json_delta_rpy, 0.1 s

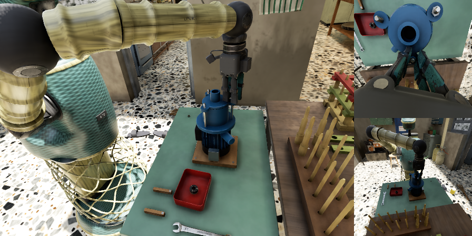R 771 90 266, 0 0 -100, 23 97 0, 18. Camera 891 -493 597, -42 71 -57, 89 43 -13

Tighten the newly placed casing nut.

{"arm": {"position": {"x": 0.1, "y": -0.4, "z": 0.0}, "rotation": {"roll": 0.0, "pitch": 0.0, "yaw": 11.6}}}
